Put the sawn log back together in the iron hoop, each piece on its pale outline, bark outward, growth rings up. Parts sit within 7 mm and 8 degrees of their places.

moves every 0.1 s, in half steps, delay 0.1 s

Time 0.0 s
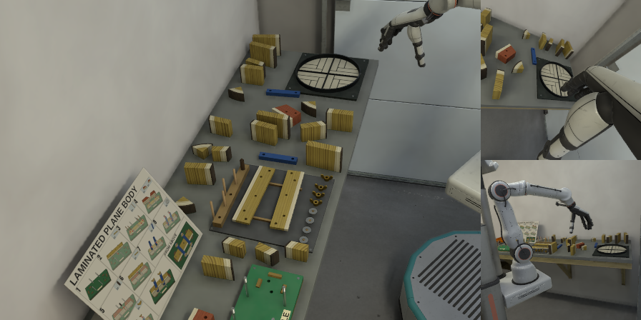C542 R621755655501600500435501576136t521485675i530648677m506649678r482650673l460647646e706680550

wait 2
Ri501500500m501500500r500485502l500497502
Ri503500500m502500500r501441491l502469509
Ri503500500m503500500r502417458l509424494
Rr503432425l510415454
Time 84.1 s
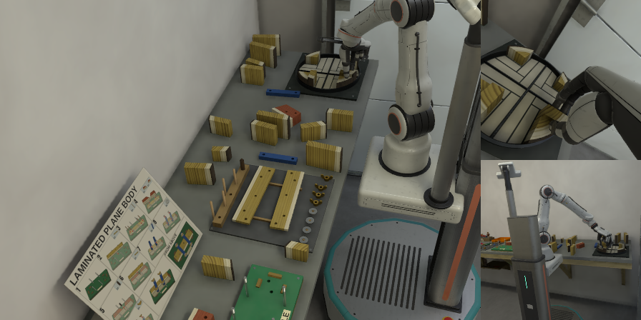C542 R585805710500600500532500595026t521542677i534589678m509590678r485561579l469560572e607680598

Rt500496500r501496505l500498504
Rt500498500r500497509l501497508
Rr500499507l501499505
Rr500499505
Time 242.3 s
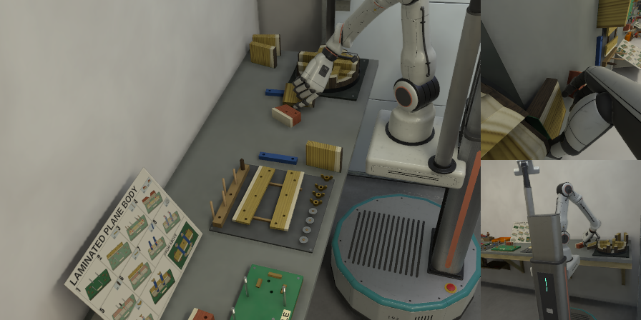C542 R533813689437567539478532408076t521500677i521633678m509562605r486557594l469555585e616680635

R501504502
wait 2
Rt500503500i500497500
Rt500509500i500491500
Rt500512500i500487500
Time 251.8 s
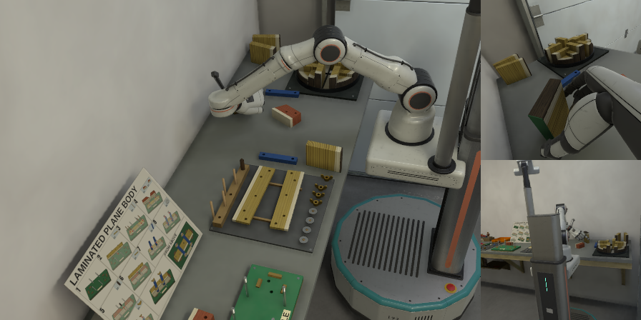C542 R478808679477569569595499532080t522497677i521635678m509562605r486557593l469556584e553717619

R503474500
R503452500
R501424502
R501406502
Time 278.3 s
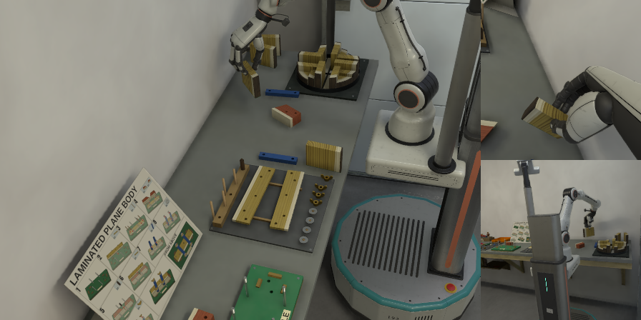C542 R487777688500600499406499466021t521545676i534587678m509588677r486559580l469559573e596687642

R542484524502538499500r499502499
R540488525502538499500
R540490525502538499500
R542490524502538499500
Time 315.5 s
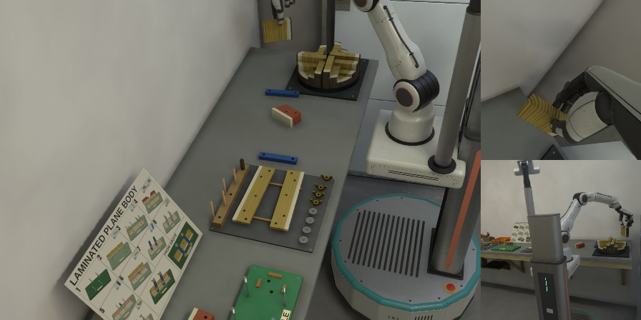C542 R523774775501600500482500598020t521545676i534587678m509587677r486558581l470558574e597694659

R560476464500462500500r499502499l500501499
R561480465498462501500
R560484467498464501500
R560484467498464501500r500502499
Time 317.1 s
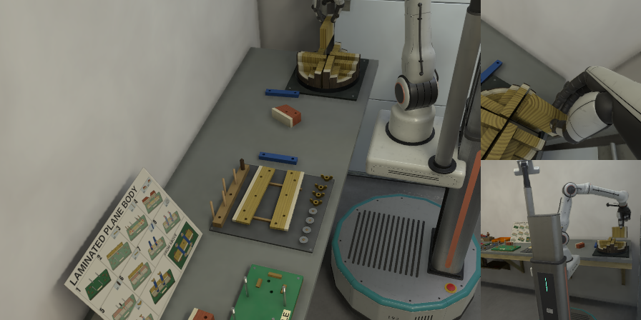C542 R570766750500600501406499534020t521545676i534587678m509587677r486561579l469559572e622682643

hold
hold
hold
R500498497
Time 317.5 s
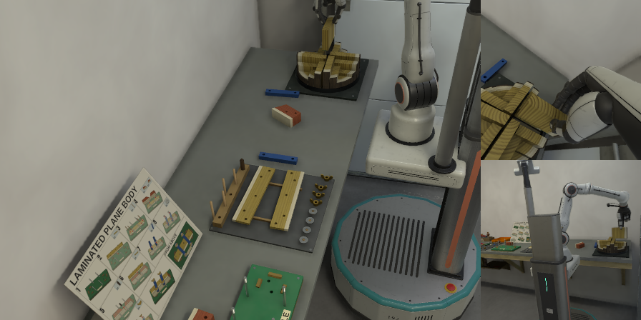C542 R570767749500600500406500533020t521545676i534587678m509587677r486561579l469559572e622682643

R500500497
hold
hold
Rt500517495
hold
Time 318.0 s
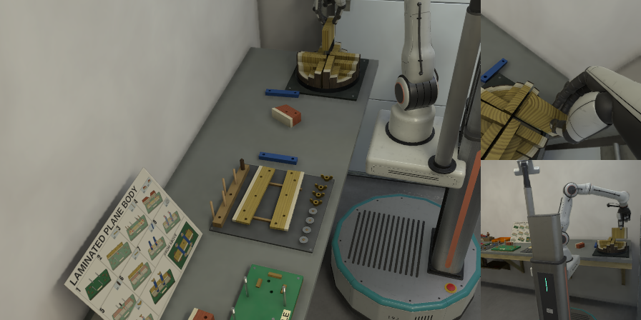C542 R570767749500600500406500533020t521545676i534587678m509587677r486561579l469559572e622682643

hold
R502502499500498503500
R502510499498496504500
R502518499
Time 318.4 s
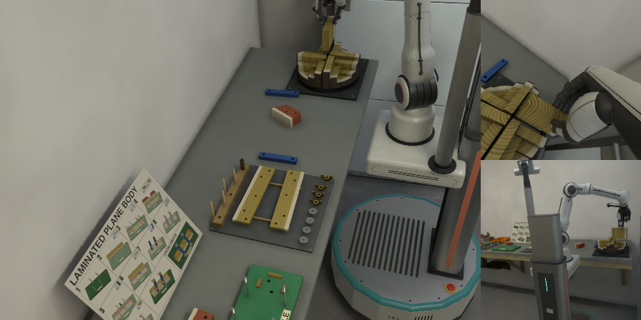C542 R570767749500600500405500533020t521545676i534587678m509587677r486561579l469559572e622682644

R500522497
R501530494
R501538494
R498546494
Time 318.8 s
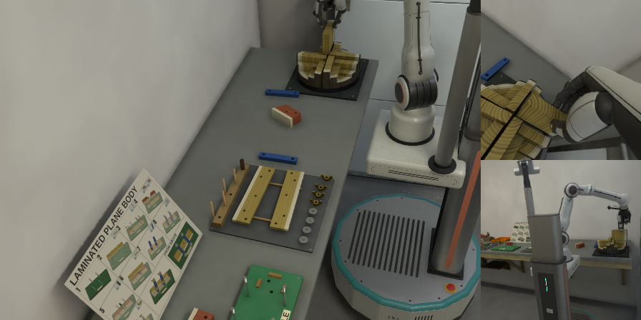C542 R571774749499600499405499532020t521545676i534587678m509587677r486561579l469559572e622683646

R496548495501500502500
R495552496
R495550496
R497540500
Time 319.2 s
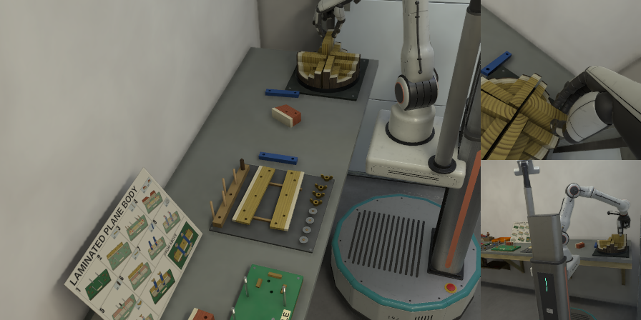C542 R570786748498600499405498532020t521545676i534587678m509587677r486561579l469559572e621684649

R501528502
R502516506
R503508508
R504506505
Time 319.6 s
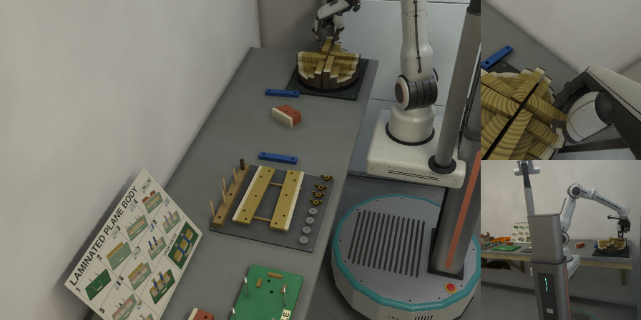C542 R570792750498600499405498532020t521545676i534587678m509587677r486561579l469559572e621685652

R502508499
R501508494
R501506492
R501502494
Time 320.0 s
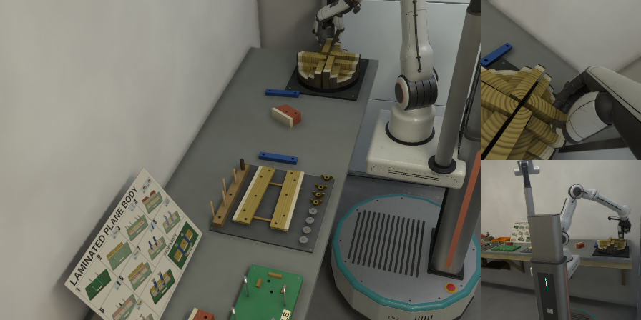C542 R570794750498600499405498531020t521545676i534587678m509587677r486561579l469559572e621685653

hold
R500498497
hold
R500498497t500513496i499493498m500493497
Rt500504499i500498499m500498499
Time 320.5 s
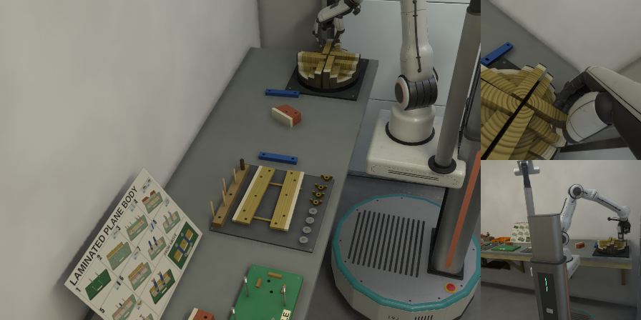C542 R570795749498600500405498532020t521545676i534587678m509587677r486561579l469559572e621685652

Rt500499500i500501500m500501500
Rt500499500i500501500m500501500
Rt500498500i500502500m500501500
Rt500498500i500502500m500502500
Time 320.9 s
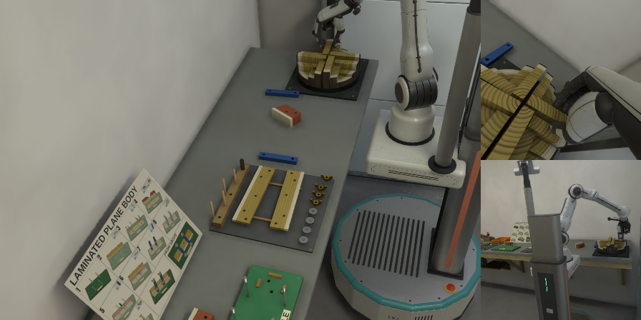C542 R570794749498600499405498532025t521543676i534589678m509589678r486561579l469559572e621685652

Rt500495500i500505500m500506500r500499502l500499502
Ri500505500r500500505l500500504
Rr500497508l500499505
Rt501499500r500498504l501497508
Rr500496506
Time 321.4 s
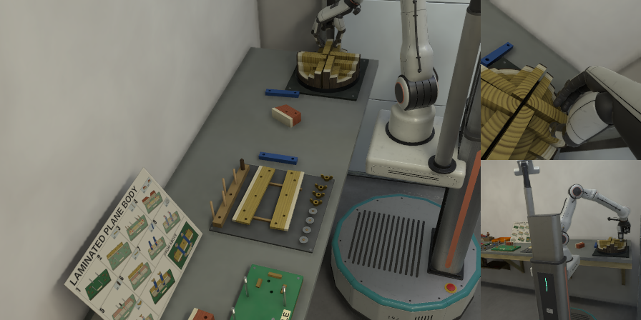C542 R570794749498600499405498532035t521538676i534595678m509595678r486559586l469558577e621685652

Rr500497505l501499503
Rl501500502
R500496497r500500503l501500502
R500494497r500501502
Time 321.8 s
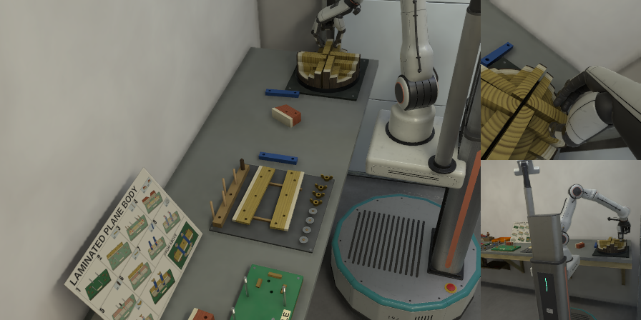C542 R570794749498600499405498532035t521538676i534595678m509595678r486556591l469556582e621685652

R500482500l500500502
R500468500r500501501
R500444497
R501422494
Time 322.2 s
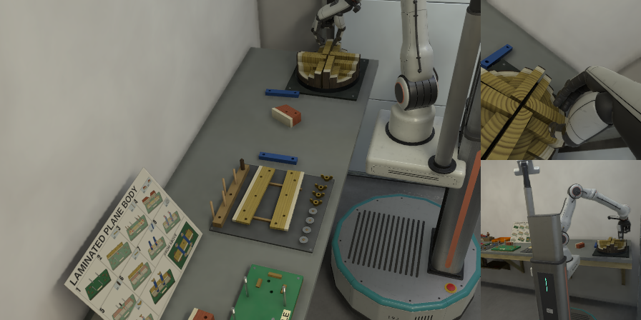C542 R570790749498600499405498532035t521538676i534595678m509595678r486557594l469556585e621684650

R503406490
R508402484
R517406468
R523418454
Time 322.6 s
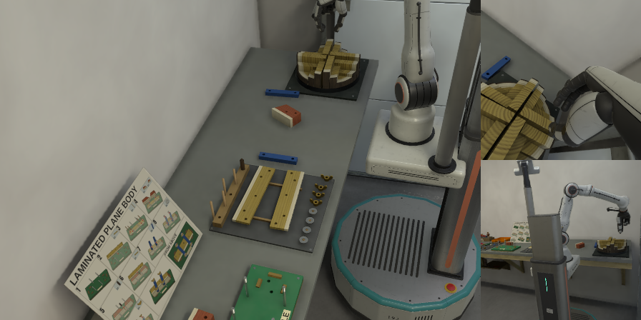C542 R571770747498600500405498532035t521538676i534595678m509595678r486557594l469556585e623681640

R528444440
R532470435
R527490446
R517498463
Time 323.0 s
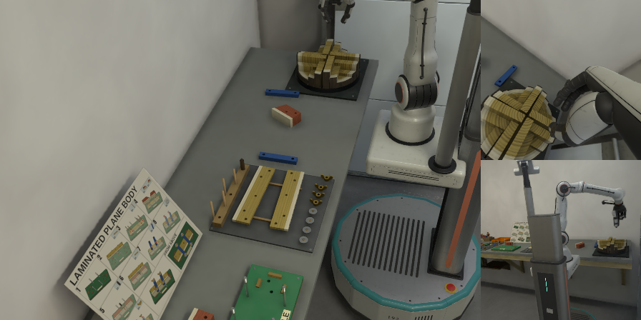C542 R578759735497600501405497532036t521538676i534595678m509595678r486557594l469556585e626679627

R508502480
hold
hold
hold
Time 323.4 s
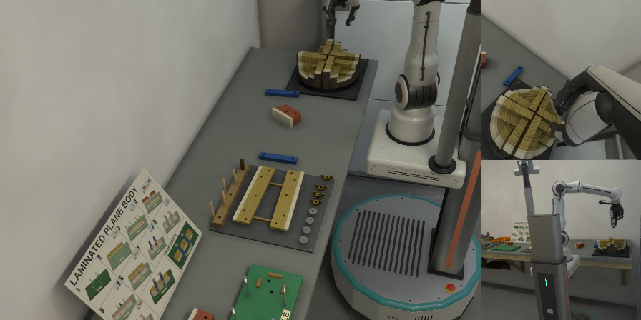C542 R579759731498600500405498532036t521538676i534595678m509595678r486557594l469556585e626678625

hold
hold
hold
hold
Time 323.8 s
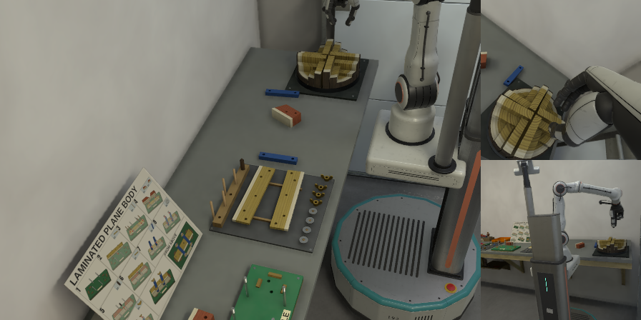C542 R579760731498600499405498532036t521538676i534595678m509595678r486557594l469556585e626678625

hold
hold
hold
hold
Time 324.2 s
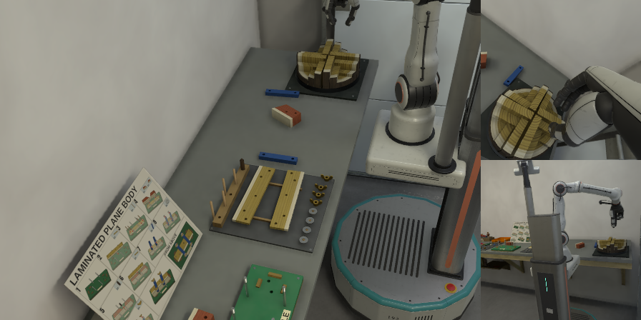C542 R579760731498600499405498532036t521538676i534595678m509595678r486557594l469556585e626678625

done
